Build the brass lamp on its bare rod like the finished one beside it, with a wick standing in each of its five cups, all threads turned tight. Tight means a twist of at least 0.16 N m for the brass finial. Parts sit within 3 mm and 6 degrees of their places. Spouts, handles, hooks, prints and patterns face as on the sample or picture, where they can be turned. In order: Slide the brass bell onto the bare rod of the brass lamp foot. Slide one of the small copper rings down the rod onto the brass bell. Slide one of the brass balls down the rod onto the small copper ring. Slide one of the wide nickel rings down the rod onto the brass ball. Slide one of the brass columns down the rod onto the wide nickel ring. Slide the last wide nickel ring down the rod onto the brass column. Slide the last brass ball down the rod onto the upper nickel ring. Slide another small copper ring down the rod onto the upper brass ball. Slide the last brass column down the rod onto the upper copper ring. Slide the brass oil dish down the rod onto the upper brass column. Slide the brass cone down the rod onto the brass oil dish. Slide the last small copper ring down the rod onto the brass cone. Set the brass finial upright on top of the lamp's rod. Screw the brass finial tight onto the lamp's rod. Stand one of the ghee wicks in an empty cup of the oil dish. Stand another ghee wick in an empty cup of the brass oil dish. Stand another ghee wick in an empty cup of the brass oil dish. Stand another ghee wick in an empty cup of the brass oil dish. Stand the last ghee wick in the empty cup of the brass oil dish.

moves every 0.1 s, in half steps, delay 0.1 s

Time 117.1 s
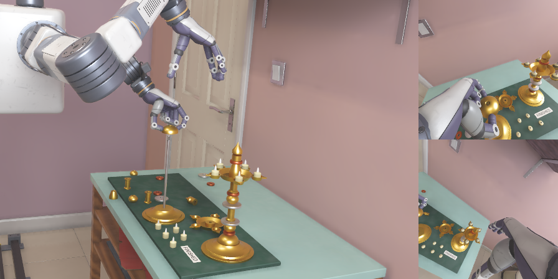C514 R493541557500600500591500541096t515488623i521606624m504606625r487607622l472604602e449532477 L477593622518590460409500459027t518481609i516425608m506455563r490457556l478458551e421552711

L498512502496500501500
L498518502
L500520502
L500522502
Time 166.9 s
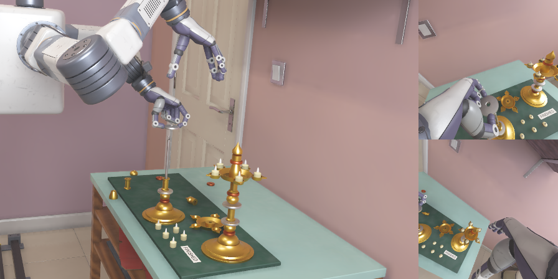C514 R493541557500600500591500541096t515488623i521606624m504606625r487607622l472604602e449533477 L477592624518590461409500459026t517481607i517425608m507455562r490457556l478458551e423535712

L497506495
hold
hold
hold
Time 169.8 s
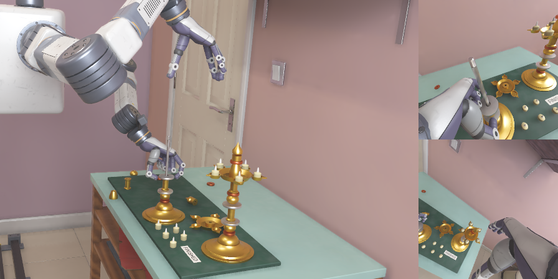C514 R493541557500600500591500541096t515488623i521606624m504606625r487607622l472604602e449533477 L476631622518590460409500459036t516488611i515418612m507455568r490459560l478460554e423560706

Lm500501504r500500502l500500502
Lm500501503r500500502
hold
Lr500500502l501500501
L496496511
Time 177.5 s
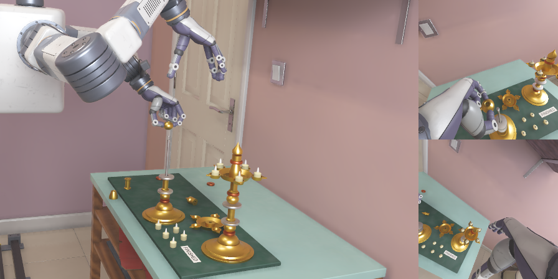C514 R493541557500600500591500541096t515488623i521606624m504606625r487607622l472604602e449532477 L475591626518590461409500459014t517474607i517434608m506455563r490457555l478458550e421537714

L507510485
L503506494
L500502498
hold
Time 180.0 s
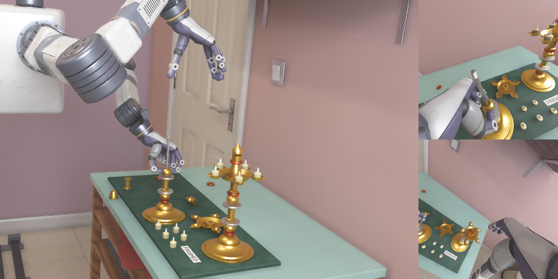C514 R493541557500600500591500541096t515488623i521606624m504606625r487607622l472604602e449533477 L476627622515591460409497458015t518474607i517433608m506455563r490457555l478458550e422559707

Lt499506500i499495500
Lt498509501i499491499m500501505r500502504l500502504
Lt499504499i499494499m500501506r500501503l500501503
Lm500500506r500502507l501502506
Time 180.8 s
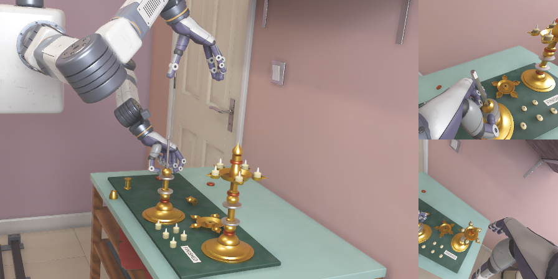C514 R493541557500600500591500541096t515488623i521606624m504606625r487607622l472604602e449533477 L476627622515591461409497458025t516481606i516425607m506457573r490459563l479461557e422559707

Lr500500502
L500500502r500500502l500500501
L496498511
L492494525
L484490542r500500501e475478536
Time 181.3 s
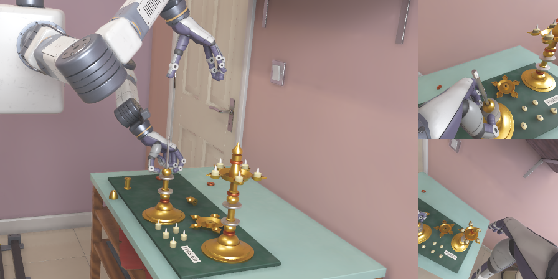C514 R493541557500600500591500541096t515488623i521606624m504606625r487607622l472604602e449533477 L476627623515591461409497458025t516481606i516425607m506457574r490459565l479461559e422559707

L481488560
L480498576500498500500t500497499i500503499r499500500l500499500
L481512586500496500500t500499500i500501500e437488556
L481522594500490500500t500497499i500503499r500500499e434490553
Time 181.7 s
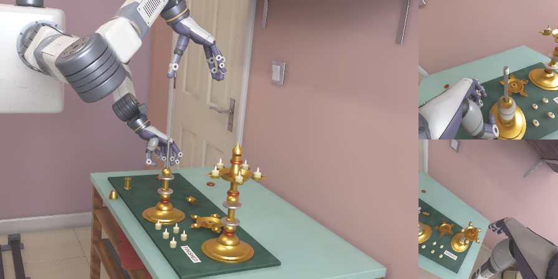C514 R493541557500600500591500541096t515488623i521606624m504606625r487607622l472604602e449532477 L472625635516591461409497458025t516481606i516426607m506457574r490459566l479461559e413555717

L482526600500486500500t500501501i500500501r500500501l500500501e428496548
L480530602500484500500t500498500i500503500r501500500l501500500e423502543
L480530602500484498500t500501501i500499501r500500501e426498538
L482528602500482498500i500499500e429496532
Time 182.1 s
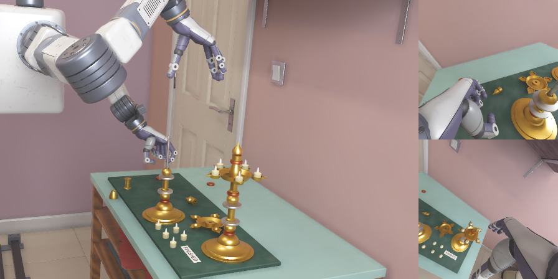C514 R493541557500600500591500541096t515488623i521606624m504606625r487607622l472604602e449533477 L468630656519591462414497450022t516479606i517428607m506457574r490459566l479461560e398554727

L482528602500482498500t500501500e432496527
L482528602500482498500e433496523
L482528602500484498500e436496519
L481528604500484498500e440494516
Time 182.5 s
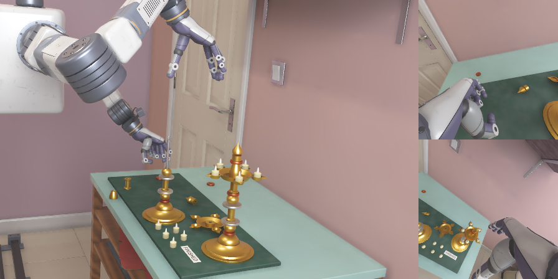C514 R493541557500600500591500541096t515488623i521606624m504606625r487607622l472604602e449532477 L464636678525590465421499439023t516480606i517427608m506457574r490459566l479461559e383553733

L482530598500484498500e449496511
L487528585500488498500e462496507
L492528570
L497530548
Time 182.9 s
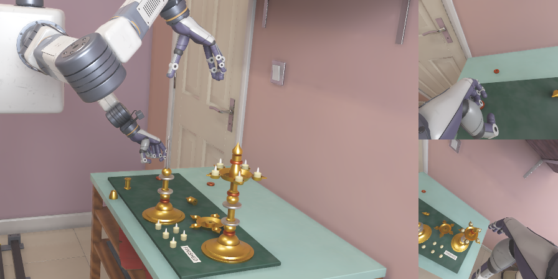C514 R493541557500600500591500541096t515488623i521606624m504606625r487607622l472604602e449532477 L461643699530590468428500431023t516480606i517427608m506457574r490459566l479461559e372552736

L503528527500498500500
L504518511
L504508503
hold
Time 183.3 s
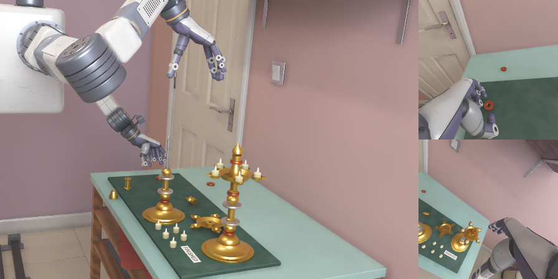C514 R493541557500600500591500541096t515488623i521606624m504606625r487607622l472604602e449532477 L461648706530590468428500430023t516480606i517427608m506457574r490459566l479461559e371554735

hold
hold
L504508503
L509518508
L516530515
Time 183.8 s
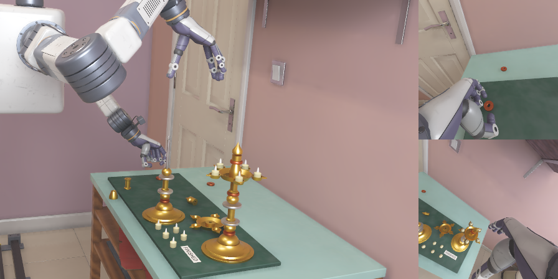C514 R493541557500600500591500541096t515488623i521606624m504606625r487607622l472604602e449532477 L461649707531590468429500430023t516480606i517427608m506457574r490459566l479461559e372555735

L519538520
L517540517e522522490
L510538512e520522489
L505530505
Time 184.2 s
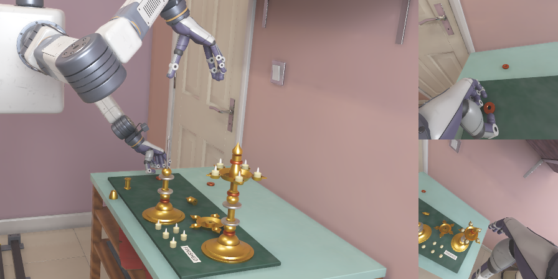C514 R493541557500600500591500541096t515488623i521606624m504606625r487607622l472604602e449533477 L464657710530590468428500430023t516480606i517427608m506457574r490459566l479461559e375559733

L502524500t501495500i501505500
L500514500
L500506500
Lt500498500i500505500
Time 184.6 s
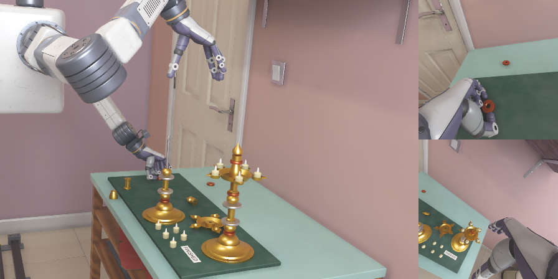C514 R493541557500600500591500541096t515488623i521606624m504606625r487607622l472604602e449533477 L465662711530590468429500430018t517476606i517430608m506457574r490459566l479461559e377563732

L500500500t500498500i500505500
Lt499501500i500505500
Lt500500499i501501499r500500499
Lt500496498i501503498m500500497r500500497l500500498
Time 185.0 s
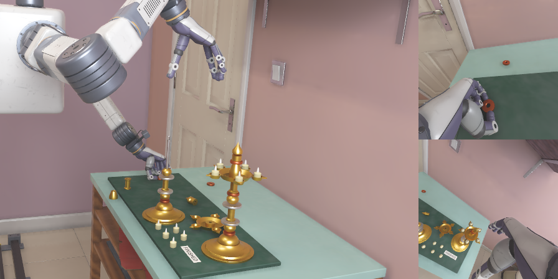C514 R493541557500600500591500541096t515488623i521606624m504606625r487607622l472604602e449533477 L465662711531590468429500430015t517476607i517435608m506457574r490459566l479461559e377563732

Lt501492497i501505497
Lt500493498m500500497r500500497l500500497
Lt500492498i501509497m500500497r500500497
L500498500m500500497l501499498
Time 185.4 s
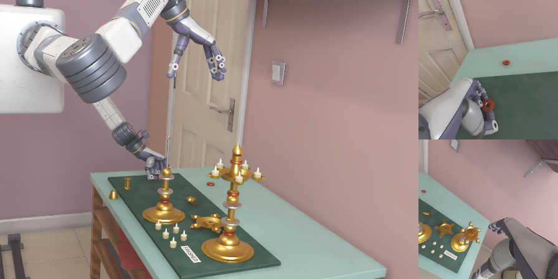C514 R493541557500600500591500541096t515488623i521606624m504606625r487607622l472604602e449533477 L465662711531590468429500430014t518474606i518434607m506457571r490460563l479461557e377563732

L500488500t500494498i501508498m500500497r500500497l501499498
L500474498t500496498i501505498m500500497l500499498
L502460486t500497498i501504498m500500497r500500497l500500498
L503452470500502500500t499497498r500499498l500500498
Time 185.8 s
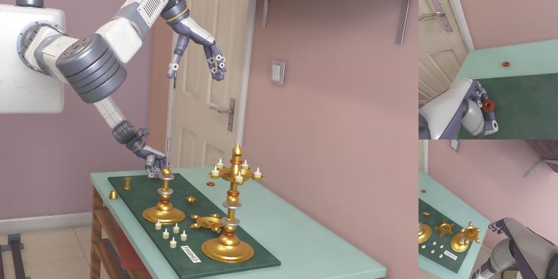C514 R493541557500600500591500541096t515488623i521606624m504606625r487607622l472604602e449533477 L465659710531590468429500430014t518474607i517434608m506456567r490460560l479460554e376561732

L507444446500506500500m500499498l500499499e513470506
L509438426500510500500m500499499e519468505
L511434417500514500500e522472502
L511434413500516500500r500499499e522474502
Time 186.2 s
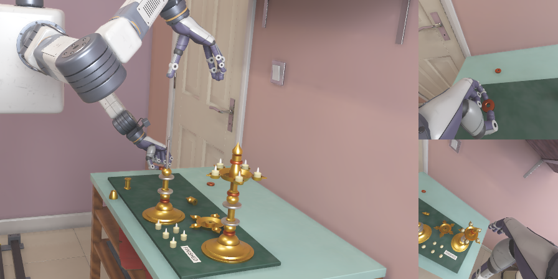C514 R493541557500600500591500541096t515488623i521606624m504606625r487607622l472604602e449533477 L467647700530590467426500433014t518474607i518434608m506456565r490459558l478459553e378555734

L511434413500518500500t500496498i501506498l500500499e531476497
L512434411500520500500t500495498m500500499e535470498
L511432413500520500500t500494497i501507497r499499498
L511434413500518502500t500493497i501508497l500500499
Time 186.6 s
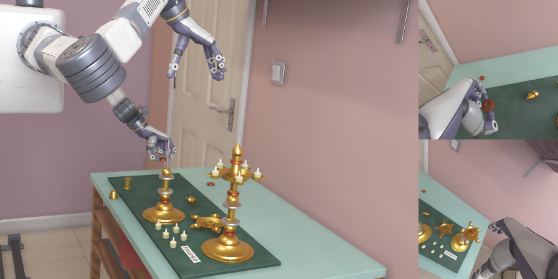C514 R493541557500600500591500541096t515488623i521606624m504606625r487607622l472604602e449532477 L469633681525590464418501443014t518474607i518434608m506456564r490458557l478459552e384549734

L511434413500518502500i501509496m500499499e549472486
L512432411500518500500e556464484
L512432411498518500500t499494497i501508497e556464480
L513432413498520500500t499495497i501507497e555466475
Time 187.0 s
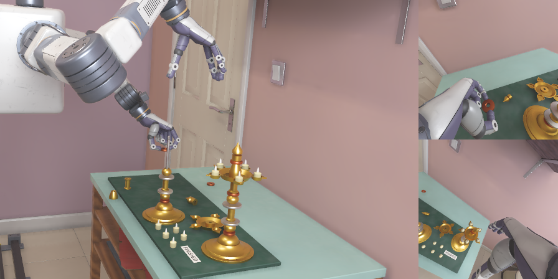C514 R493541557500600500591500541096t515488623i521606624m504606625r487607622l472604602e449533477 L472617660519590461410500456015t518474607i517434608m506455563r490457556l478459551e398541730

L513434415500518500500t499496498i501506498e558466470
L511434413500518500500t499497498i501505498e561458466
L511432413500518500500m500501501r500500501l501500501e558456462
L511434415500516500500e556458459
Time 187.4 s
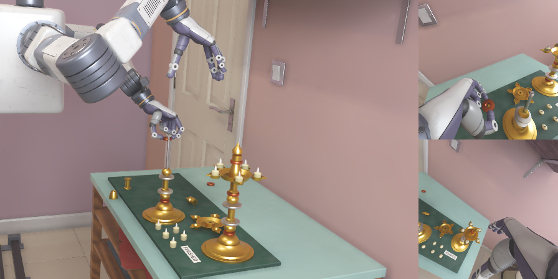C514 R493541557500600500591500541096t515488623i521606624m504606625r487607622l472604602e449532477 L474604643515590459406500467015t517474607i517434608m506455563r490457556l478459551e407535725

L510446423500510500500e552466458
L507464436498506500500e544478459
L506486454t500496498i501506498
L504502468m500500499r500500499l500500499
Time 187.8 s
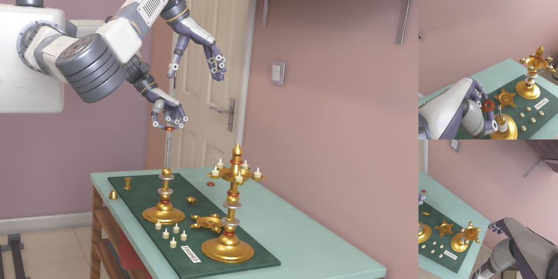C514 R493541557500600500591500541096t515488623i521606624m504606625r487607622l472604602e449532477 L476593625511590457403500475014t517474607i517434608m506456564r490457557l478458552e420528715

L503508482
L501506492t499496498m500499499
hold
hold
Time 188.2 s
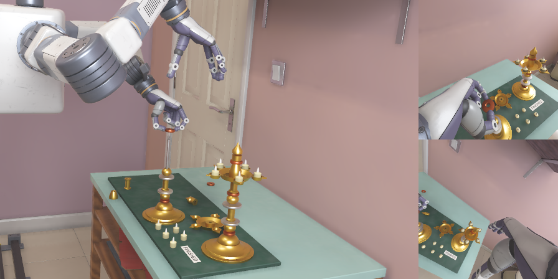C514 R493541557500600500591500541096t515488623i521606624m504606625r487607622l472604602e449532477 L477594622511590457403500475014t517474607i517434608m506455563r490458556l478458551e422529713

hold
L500508500502500498500
L498514500503500496500
L498516500
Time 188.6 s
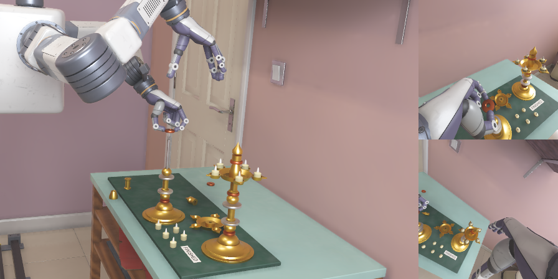C514 R493541557500600500591500541096t515488623i521606624m504606625r487607622l472604602e449532477 L476594622511590458403501475015t517474607i517434608m506455563r490458556l478458551e422530713

L500518502
L500524502
L500530500e503520496
L500548500e506528491
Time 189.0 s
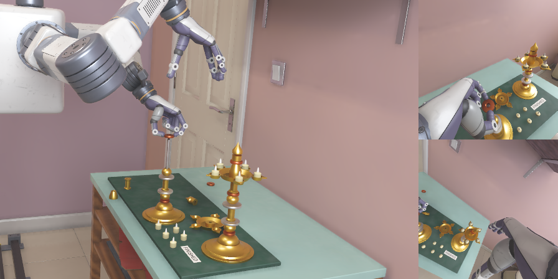C514 R493541557500600500591500541096t515488623i521606624m504606625r487607622l472604602e449532477 L476599622512590458403502475015t517474607i517434608m506455563r490458556l478458551e422534713

L500568500
L500580500
L500580500e500558490
L500564500
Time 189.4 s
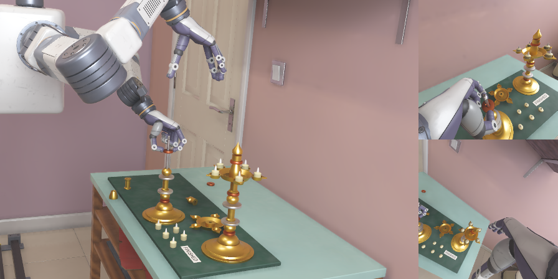C514 R493541557500600500591500541096t515488623i521606624m504606625r487607622l472604602e449533477 L476612622512590458403502475015t517474607i517434608m506455563r490458556l478458551e423543711

L500542500t500496498i501506497
L500522500
L500510500t500497498i501505498
Lt500499500i500502500
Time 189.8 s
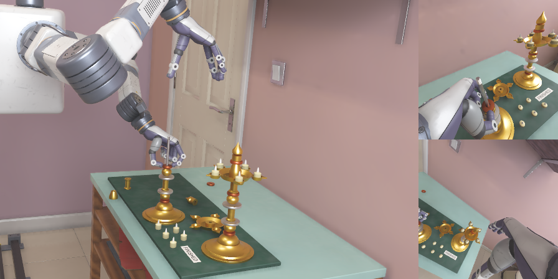C514 R493541557500600500591500541096t515488623i521606624m504606625r487607622l472604602e449533477 L476622622512590458403502475015t517474607i517434608m506455563r490458556l478458551e422551710

Lt500501500i500499500
Lt499504500i499496500
Lt499506500i500494500
Lt499507500i499492499m500501505r500501502l500501501
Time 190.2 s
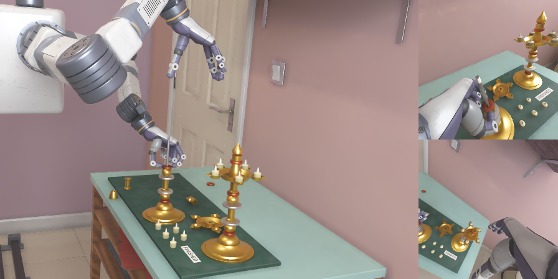C514 R493541557500600500591500541096t515488623i521606624m504606625r487607622l472604602e449533477 L476623622512590458403502475020t517477607i517430608m506455563r490458556l478458551e422551710

Lt499503500i499495500m500502507r500502506l501502505
Lm500502507r500500505l500501504
Lm500500506r500501503l500501503
Lm500500505r500500502l500500502
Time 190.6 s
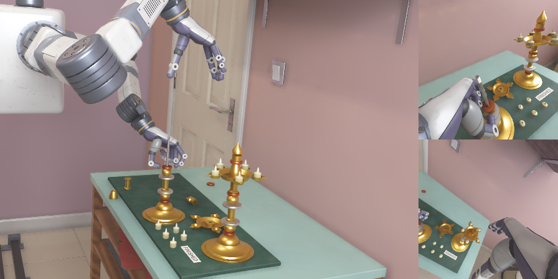C514 R493541557500600500591500541096t515488623i521606624m504606625r487607622l472604602e449533477 L476623622512590458403502475025t516481607i516425608m506457571r490459561l478460555e422551710

Li500501499r500500502
Lr500499503l501500502
Lr500500502
Lr500500502l500500502
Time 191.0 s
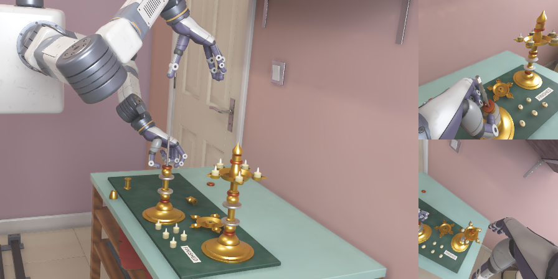C514 R493541557500600500591500541096t515488623i521606624m504606625r487607622l472604602e449533477 L476623622512590458403502475024t516481607i516426607m506457574r490459564l478460557e422551710

Ri499500500m500493500r500499500 Ll500500502
Ri497500500m500467494r500480501l501492504 Lr500501501
Ri495500500m501444473r501448487l503463506 Lr500501501
Ri495500500m502448456r502437457l507439486
Rm501471460r502457447l506445457
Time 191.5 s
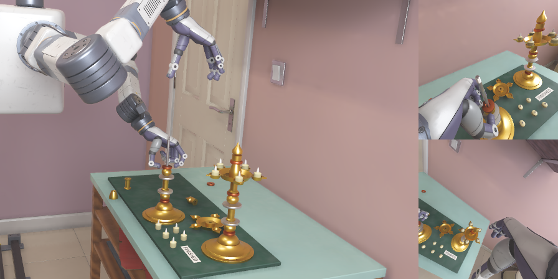C514 R493541557500600500591500541086t515488623i518605624m505573618r488584622l473593607e449533477 L476623622512590458403502475024t516480607i516426607m506457574r490460566l478461559e422551710

Rr502485459l505472453
Rm501497492r501498486l501496471
Rm501499494r500500498l500501491
Rr500500498l500501497
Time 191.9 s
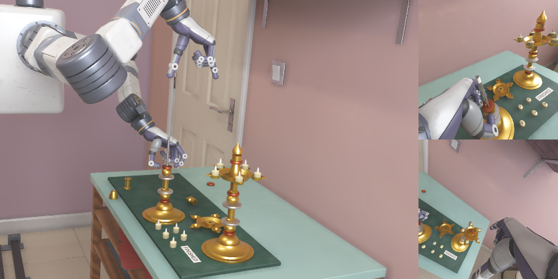C514 R493541557500600500591500541071t515488623i515605624m506543578r490540569l479539562e449533477 L476623622512590458403502475024t516480607i516426607m506457574r490460566l478460559e422551710

Rr500500498l500500498 L500500502
Rr500500498 L496496511
Rr500500498 L492492523
L487486540e474478532
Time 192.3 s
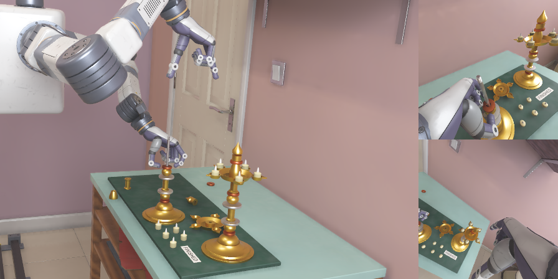C514 R493541557500600500591500541072t515488623i515605624m507543574r490540568l479539560e449533477 L476622623512590458403502475024t516480607i516426607m506457574r490460566l478460559e422550711

L486480558e464466540
L488464565502500500500
L492448568506498501500
L496436568510496502500
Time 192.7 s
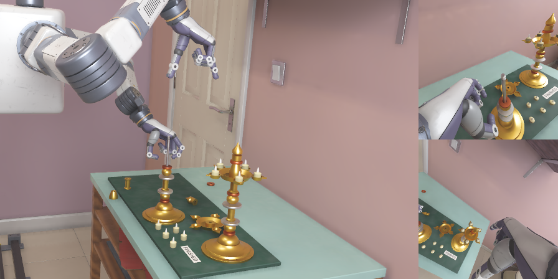C514 R493541557500600500591500541071t515488623i515605624m507543574r490540566l479539559e449533477 L473616636513590459403502475024t516480607i516426607m506457574r490460566l478460559e412540721

L498430571513494504500e465414526
L499424573517494507500e464404522
L500422571517494507500e461410515
L500424571517494507500e455418514
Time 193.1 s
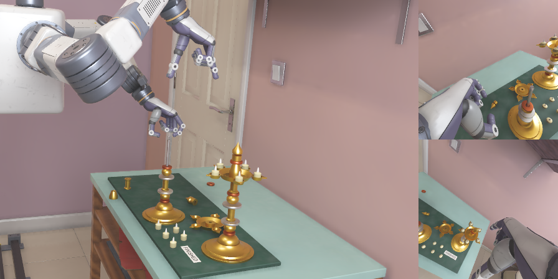C514 R493541557500600500591500541071t515488623i515605624m507543574r490540566l479539559e449533477 L473603650512594468404502472024t516480607i516426607m506457574r490460566l478460559e406527726

L498424571517494507500e454424508
L499424573517492507500e450428507
L499424573517492507500
L501424573517494507500
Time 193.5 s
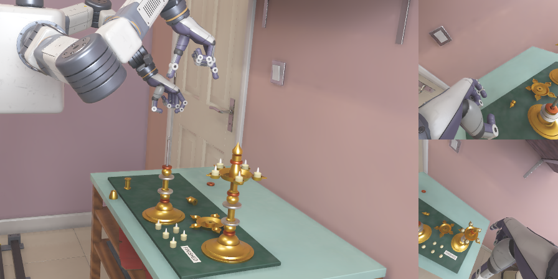C514 R493541557500600500591500541071t515488623i515605624m507543574r490540566l479539559e449533477 L472587665508598480406501467024t516480607i516426607m506457574r490460566l478460559e396510728

L500424569517494507500
L499424573517492507500
L500426571517492507500e462462495
L501432565513494506500
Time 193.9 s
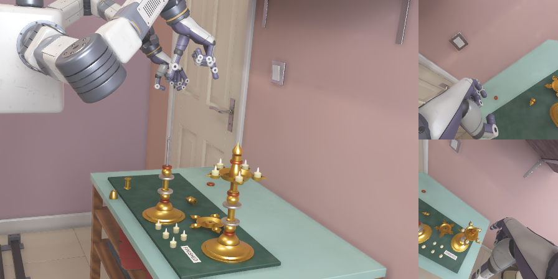C514 R493541557500600500591500541071t515488623i515605624m507543574r490540566l479539559e449532477 L471570682504600492407501462024t516480607i516426607m506457574r490460566l478460559e385501729

L500438559509496506500
L500456545506498503500
L501474527
L500488512
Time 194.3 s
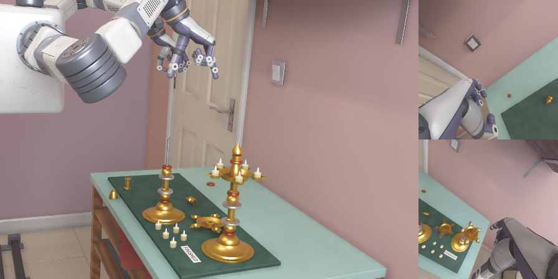C514 R493541557500600500591500541071t515488623i515605624m507543574r490540566l479539559e449533477 L471557695500600500409500459024t516480607i516426607m506457574r490460566l478460559e377497729

hold
hold
hold
hold
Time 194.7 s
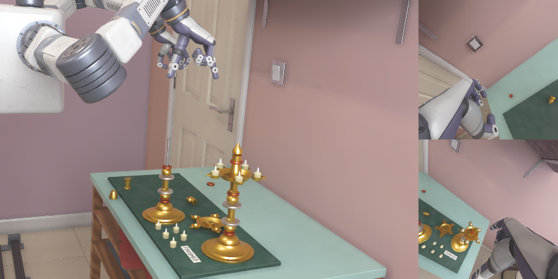C514 R493541557500600500591500541071t515488623i515605624m507543574r490540566l479539559e449533477 L471556696500600500409500459024t516480607i516426607m506457574r490460566l478460559e377497729

R500500502
R499504508504500503500
R499508518507500505500
R497512528513500508500
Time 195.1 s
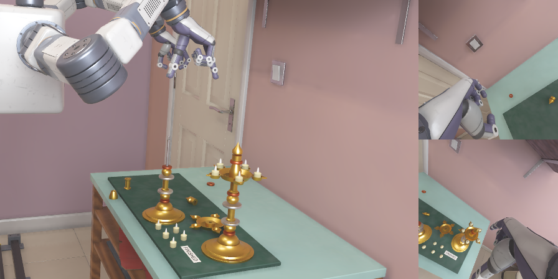C514 R492541558499600502591500541071t515488623i515605624m507543574r490540566l479539559e450533477 L471556696500600500409500459024t516480607i516426607m506457574r490460566l478460559e377497729

R497516542520502514500
R492522555525502519500e517508507
R486524567530502526500
R480524576535504531500
